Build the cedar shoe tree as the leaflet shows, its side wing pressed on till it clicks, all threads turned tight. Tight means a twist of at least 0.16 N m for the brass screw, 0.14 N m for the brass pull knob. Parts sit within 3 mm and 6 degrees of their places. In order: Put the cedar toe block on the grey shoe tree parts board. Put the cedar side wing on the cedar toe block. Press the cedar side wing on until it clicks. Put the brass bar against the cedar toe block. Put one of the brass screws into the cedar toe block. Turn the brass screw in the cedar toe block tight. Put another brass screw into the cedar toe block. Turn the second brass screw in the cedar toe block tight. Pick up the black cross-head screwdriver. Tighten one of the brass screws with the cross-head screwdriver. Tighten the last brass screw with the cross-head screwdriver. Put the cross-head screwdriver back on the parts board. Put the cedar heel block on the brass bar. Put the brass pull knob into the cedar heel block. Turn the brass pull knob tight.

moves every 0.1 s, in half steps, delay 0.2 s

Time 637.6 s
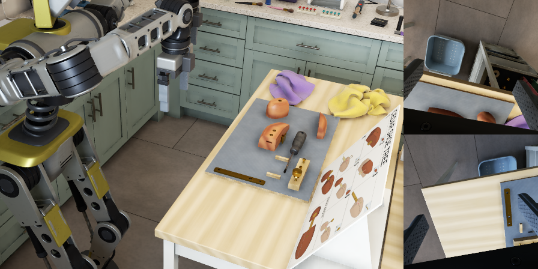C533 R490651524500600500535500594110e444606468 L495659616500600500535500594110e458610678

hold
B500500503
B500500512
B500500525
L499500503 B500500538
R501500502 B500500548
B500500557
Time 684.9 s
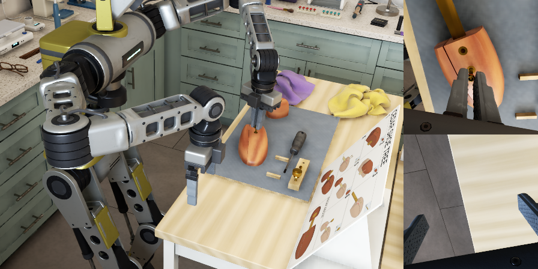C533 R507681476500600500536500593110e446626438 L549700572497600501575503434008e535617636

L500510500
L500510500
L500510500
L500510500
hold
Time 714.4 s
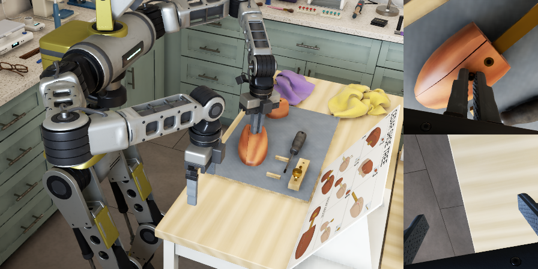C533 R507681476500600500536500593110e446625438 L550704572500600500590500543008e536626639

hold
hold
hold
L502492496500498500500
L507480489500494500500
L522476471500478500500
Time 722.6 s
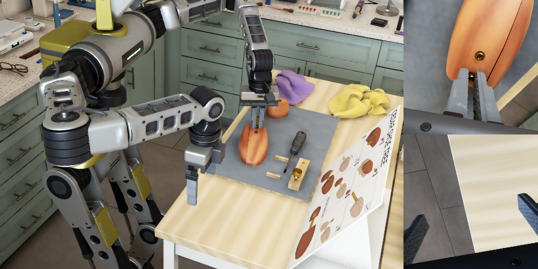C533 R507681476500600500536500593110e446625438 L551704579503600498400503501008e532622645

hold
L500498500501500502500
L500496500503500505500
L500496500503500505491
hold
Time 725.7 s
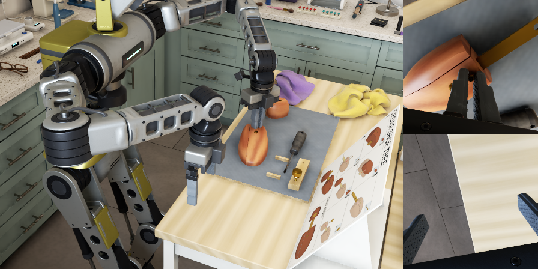C533 R507681476500600500536500593110e446625438 L551703579500600500587500550008e533625645

L500500500
L500502500500496500500
L500502500500472500500
L500500500500444500500e499492498
L500500500500418500500
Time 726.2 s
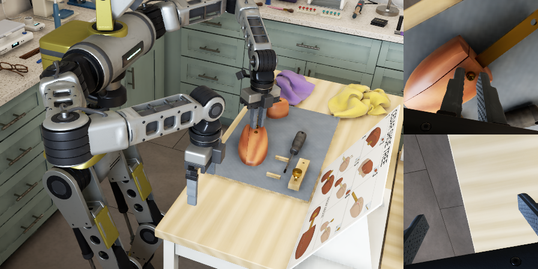C533 R507681476500600500536500593110e446625438 L551703579500600500588500548016e533625645

L500500500500398500500
L500500500500390500500
L500500500500388500500e501494497
L500500500500388500500
L500500500500390500500
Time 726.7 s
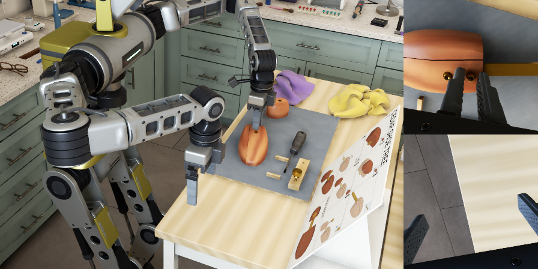C533 R507681476500600500536500593110e446625438 L551703579500600500527500596016e533624645

L500502500500390500500e501498497
L500502500500388500500
L500500500500388500500
L500500500500388500500e499492498
L500500500498388501500
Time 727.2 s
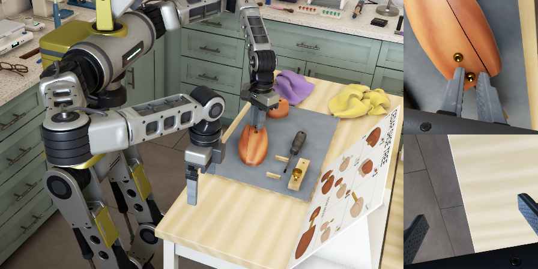C533 R507681476500600500536500593110e446625438 L551704579500600500423500564016e533623644

L500498500500390500500
L500500500500390500500
L500500500500388500500e499490498
L500500500500388500500
L499500498500388500500
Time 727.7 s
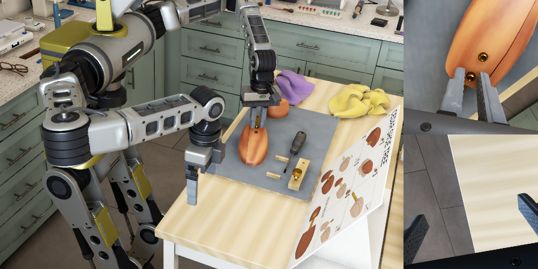C533 R507681476500600500536500593110e446625438 L551704579500600500406500466016e533622644

L500500500500388500500
L500500500500390500500e500490496
L500500500500390500500
L500500500500388500500e501506502
L500500500500388500500
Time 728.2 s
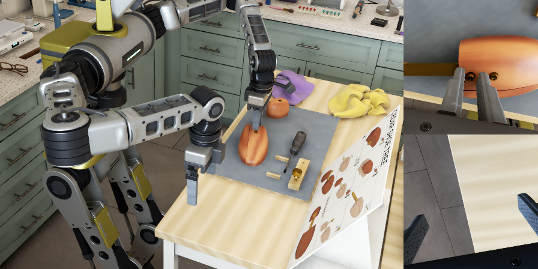C533 R507681476500600500536500593110e446625438 L551704579500600500483500401016e533620643

L500500500500388500500
L500500500500388500500
L500500500500392500500
L500500500500410500500
L500500500500432500500
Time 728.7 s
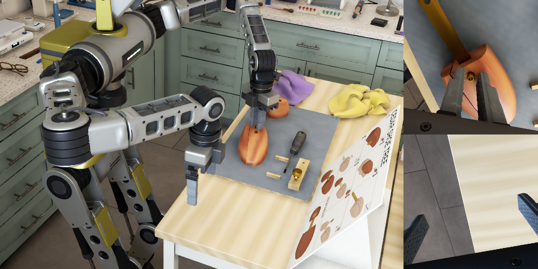C533 R507681476500600500536500593110e446625438 L551704579500600500570500429016e533621644

L500500500500456500500
L500500500498476501491
L500500500498490501500
hold
hold
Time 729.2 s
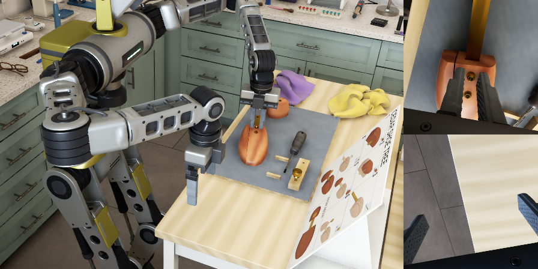C533 R507681476500600500536500593110e446625438 L551704579500600499598500479008e533621644

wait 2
L500500500500528500500
L500502500502558499500
L500502500502584499500
L500502500500602500500e500500500
L500502500500610500500
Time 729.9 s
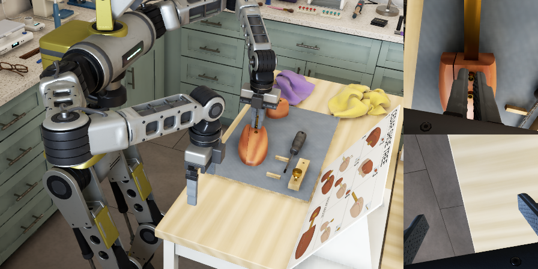C533 R507681476500600500536500593110e446625438 L551704579500600500588500452008e533622644

L500502500500612500500
L500502500500612500500
L500502500500610500500e500502500
L500502500500610500500
L502502499500612500500
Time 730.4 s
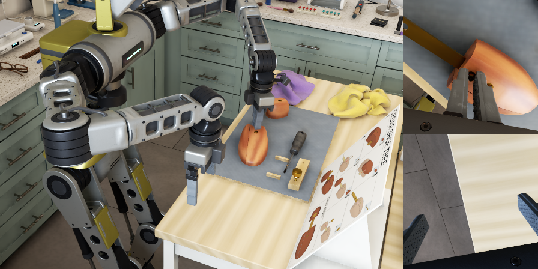C533 R507681476500600500536500593110e446625438 L551704579500600500514500401008e533623645

L502502499499612498500e500502500
L502502499499612498500
L502502499500612500500
L500502500500612500500
L499502498500610500500e500498500
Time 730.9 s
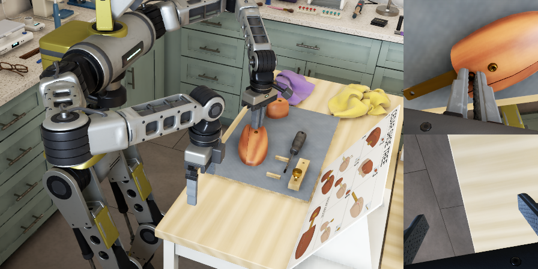C533 R507681476500600500536500593110e446625438 L551704579500600500415500447008e533624645

L499502498500610500500
L499502498500612500500
L499502498500612500500
L499502498500612500500e500500500
L499502498500612500500
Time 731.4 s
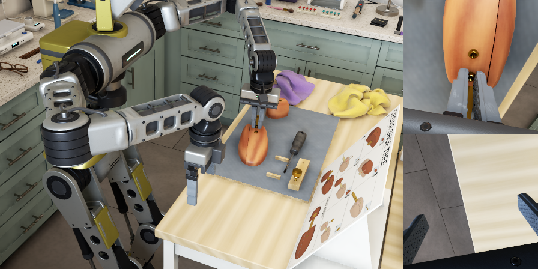C533 R507681476500600500536500593110e446625438 L551704579500600500407500537008e533624645

L499502498500612500500
L499502498500610500500
L499502498500610500500e500498500
L499502498500612500500
L499502498501612502500
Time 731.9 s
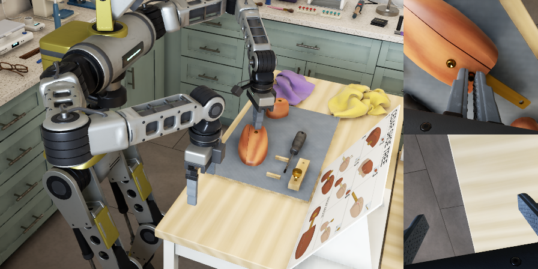C533 R507681476500600500536500593110e446625438 L551704579501600500486500599008e533626645

L500502500501608502500
L500500500500590500500
L500500500500568500500e500496500
L500500500500544500500
L500500500500526500508
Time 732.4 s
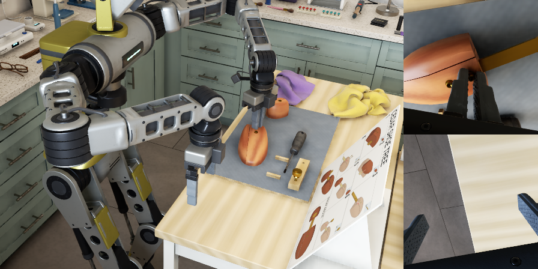C533 R507681476500600500536500593110e446625438 L551704579500600500579500562008e533626645

hold
hold
hold
L500500500500496500500
L500500500500472500500
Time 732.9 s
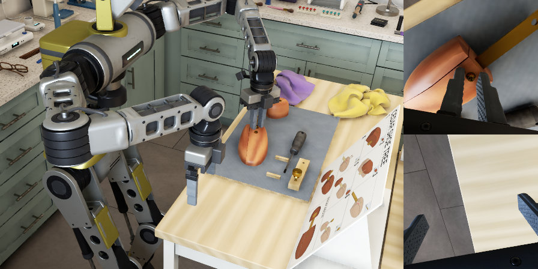C533 R507681476500600500536500593110e446625438 L551704579500600500588500548016e533626645

L500500500500444500500
L500500500500416500500
L500500500500398500500e501496497
L500500500500390500500
L500498500500388500500
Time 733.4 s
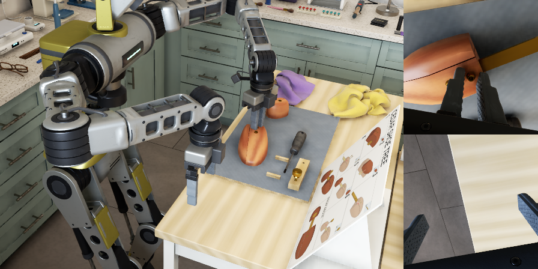C533 R507681476500600500536500593110e446625438 L551704579500600500563500578016e533626645

L500500500500388500500e498492501
L500500500500390500500
L499498498500390500500
L500498500498388501500
L500500500498388501500e500498500
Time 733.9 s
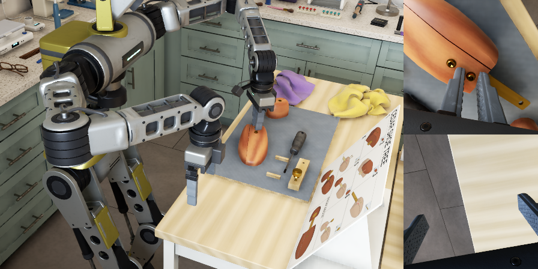C533 R507681476500600500536500593110e446625438 L551704579500600500456500590016e533625645

L500502500500388500500
L500502500500388500500
L498500501500390500500e499494498
L500500500500390500500
L500498500500388500500
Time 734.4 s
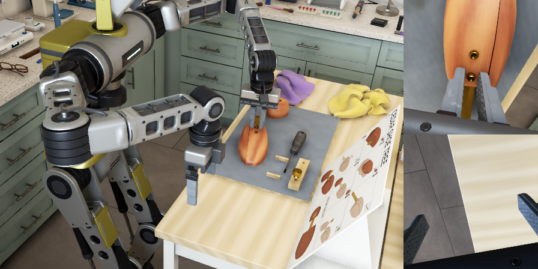C533 R507681476500600500536500593110e446625438 L551704579500600500401500516016e533625645

L500500500500388500500
L500500500500388500500e501494497
L500500500500388500500
L500500500500390500500
L500502500500390500500e499492498
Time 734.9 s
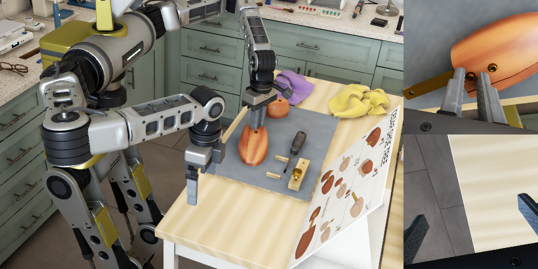C533 R507681476500600500536500593110e446624438 L551703579500600500446500416016e533623645

L500500500500388500500
L500498500500388500500
L500500500498388501500
L500502500500388500500e501494497
L500500500500392500500
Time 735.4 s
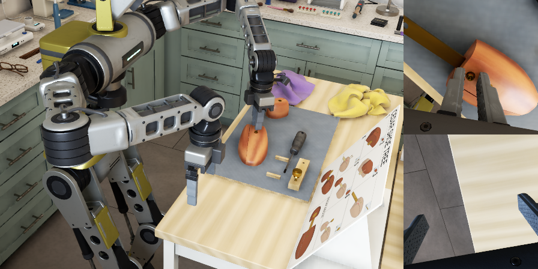C533 R507681476500600500536500593110e446625438 L551703579500600500545500411016e533622644

L500498500500410500500
L500500500500432500500
L500500500500456500500
L500500500500476500491e500492496
L500500500498490501500
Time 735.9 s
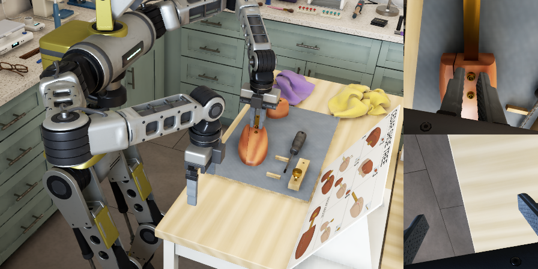C533 R507681476500600500536500593110e446625438 L551704579500600500596500473016e533622644

hold
L500500500500500500500
hold
hold
L500500500500528500500
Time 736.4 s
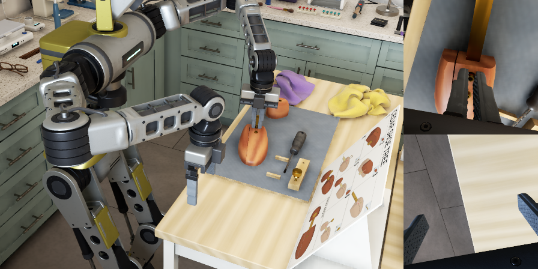C533 R507681476500600500536500593110e446625438 L551704579500600500598500480008e533621644

L500502500500560500500
L500502500500584500500
L500502500500600500500
L500502500500610500500e500500500
L500502500500612500500
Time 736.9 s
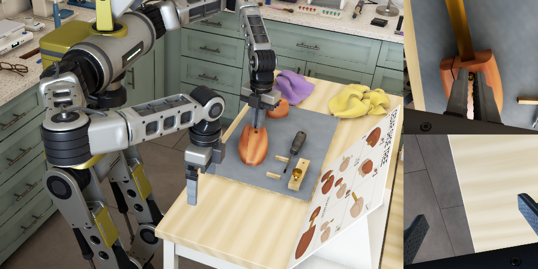C533 R507681476500600500536500593110e446625438 L551704579500600500570500429008e533622644

L500502500502612499500
L500502500499612498500
L500502500500612500500
L500502500500612500500e500498500
L500502500500612500500
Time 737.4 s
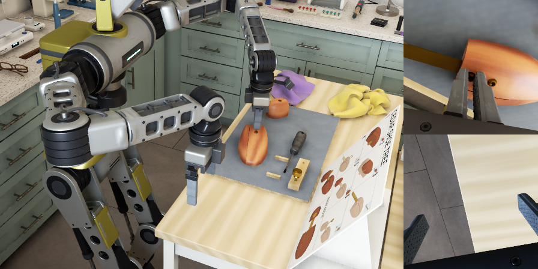C533 R507681476500600500536500593110e446625438 L551704579500600500473500404008e533623645

L500502500500610500500
L500502500500610500500
L500502500500612500500e500502500
L500502500500612500500
L500502500500612500500
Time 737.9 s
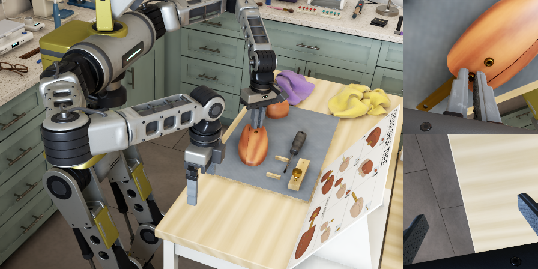C533 R507681476500600500536500593110e446625438 L551704579500600500403500475008e533624645

L500502500500612500500
L500502500500612500500e500500500
L500502500500610500500
L500502500500610500500
L500502500500612500500e500500500
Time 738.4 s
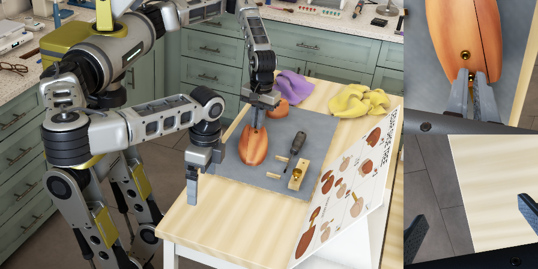C533 R507681476500600500536500593110e446625438 L551704579500600500423500564008e533625645

L500502500500612500500
L500502500500612500500
L500502500500612500500
L500502500500612500500e500500500
L500500500500608500500
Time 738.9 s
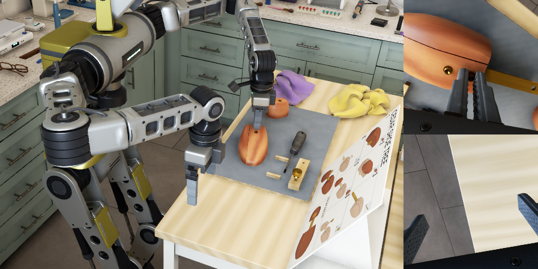C533 R507681476500600500536500593110e446625438 L551704579500600500517500598008e533625645

L500500500500590500500
L500500500500568500500
L500500500500544500500
L500500500500524500508
L500500500500510500500
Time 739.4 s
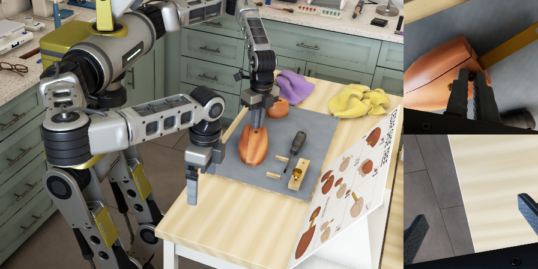C533 R507681476500600500536500593110e446625438 L551704579500600500586500552008e533626646

hold
hold
L500500500500494500500
L500500500500472500500
L500500500500444500500e501494497
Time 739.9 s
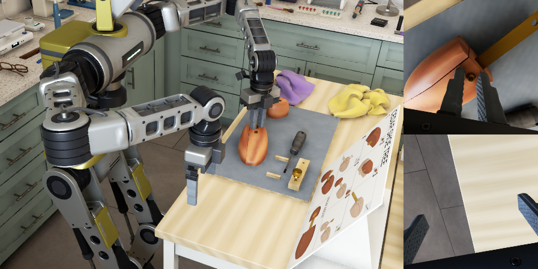C533 R507681476500600500536500593110e446625438 L551704579500600500588500548016e533626646

L500500500500418500500
L502498499500398500500
L502500499500390500500e501498497
L500500500500388500500
L499500498500388500500e501496497
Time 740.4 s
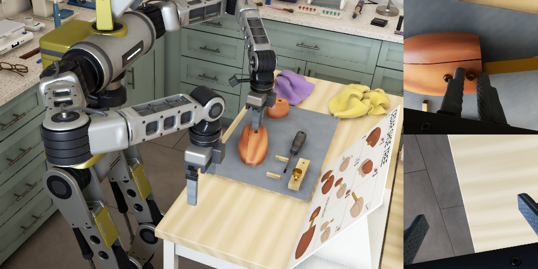C533 R507681476500600500536500593110e446625438 L551704579500600500527500596016e533625645

L500498500498390501500
L500498500500390500500
L498500501500388500500e499492498
L499500498500388500500
L500500500500388500500
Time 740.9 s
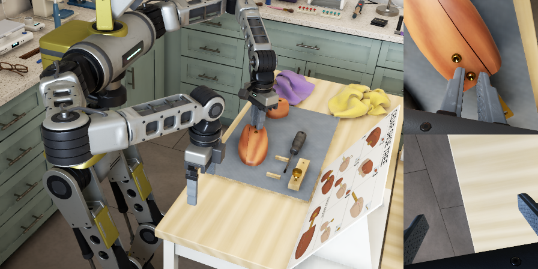C533 R507681476500600500536500593110e446625438 L551704579500600500430500571016e533624645

L500500500500388500500
L500500500500388500500e500496500
L500500500500390500500
L500500500500390500500e499490498
L500500500500388500500
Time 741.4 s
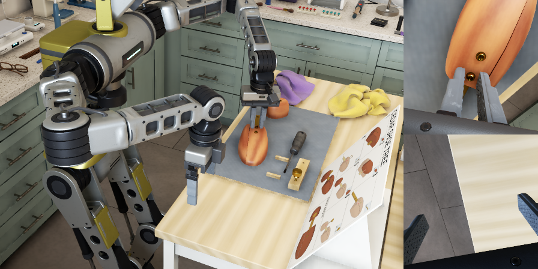C533 R507681476500600500536500593110e446625438 L551703579500600500403500475016e533624645

L500500500500388500500
L500500500500388500500
L500500500500388500500
L500500500500390500500e499490498
L500500500500390500500
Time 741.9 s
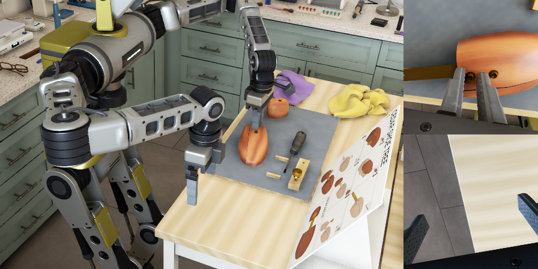C533 R507681476500600500536500593110e446625438 L551703579500600500474500403016e533623644

L500500500500388500500
L500502500500388500500
L500500500500388500500e501494497
L500500500500392500500
L500500500500410500500
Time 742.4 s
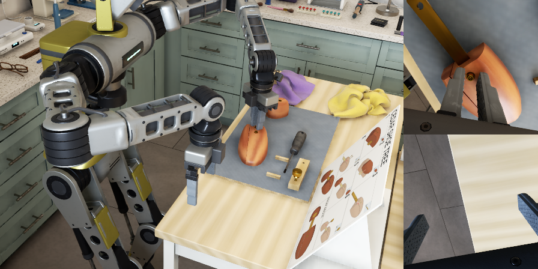C533 R507681476500600500536500593110e446625438 L551704579500600500571500430016e533622644

L500500500500432500500
L500500500500456500500
L500500500500476500491
L500500500500490500500
hold
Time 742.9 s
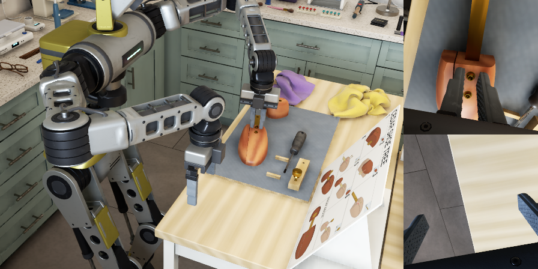C533 R507681476500600500536500593110e446625438 L551704579500600500598500479008e533621644

hold
L500500500500528500500e499496498
L500502500500558500500
L500502500500584500500
L500502500500602500500
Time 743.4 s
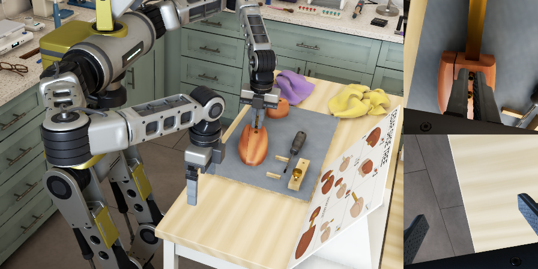C533 R507681476500600500536500593110e446625438 L551704579500600500594500466008e533621644

L500502500500610500500e500500500
L500502500500612500500
L500502500500612500500
L500502500500612500500
L500502500500612500500e500500500
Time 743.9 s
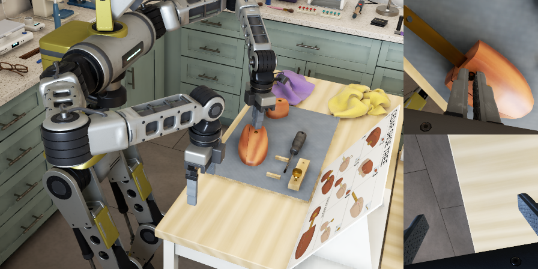C533 R507681476500600500536500593110e446625438 L551704579500600500515500401008e533622644

L500502500500612500500
L502502499500612500500
L502502499500610500500
L502502499499610498500e499500503
L499502498499612498500
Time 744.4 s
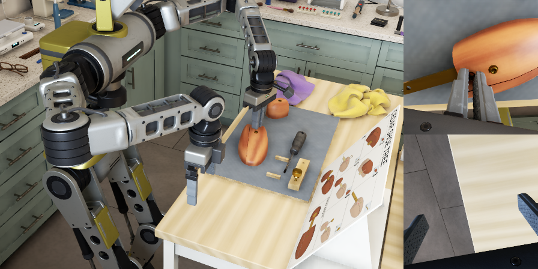C533 R507681476500600500536500593110e446625438 L551704579500600500422500438008e533624645

L499502498500612500500
L499502498500612500500
L499502498500612500500e500502500
L499502498500612500500
L499502498500612500500
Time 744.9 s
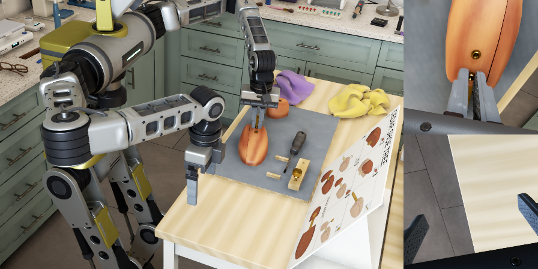C533 R507681476500600500536500593110e446625438 L551704579501600500404501527008e533624645

L499502498500612500500
L499502498500612500500e500498500
L499502498501612502500
L499502498501612502500
L499502498500612500500
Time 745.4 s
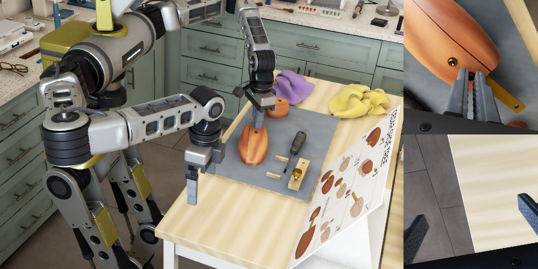C533 R507681476500600500536500593110e446625438 L551704579500600500486500599008e533625645

L500502500500612500500e500500500
L500502500500608500500
L500500500500590500500
L500500500500568500500
L500500500500544500500
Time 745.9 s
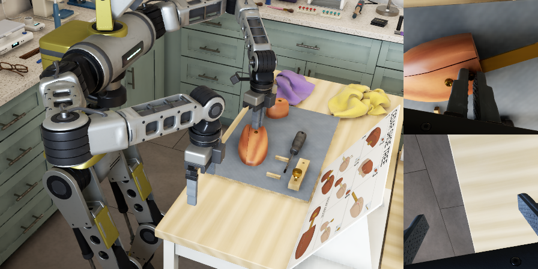C533 R507681476500600500536500593110e446625438 L551704579500600500575500566008e533626645

L500500500500524500509
L500500500500510500500
hold
L500500500500500500500
L500500500500496500500
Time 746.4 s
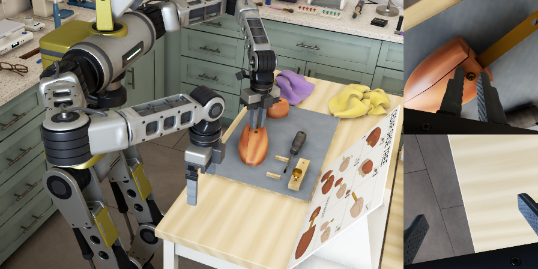C533 R507681476500600500536500593110e446625438 L551704579500600500588500547017e533626646

L500500500500472500500
L500500500500444500500e501496497
L500500500500416500500
L500500500500398500500e501496497
L500500500500390500500
L500498500498388501500e499494498
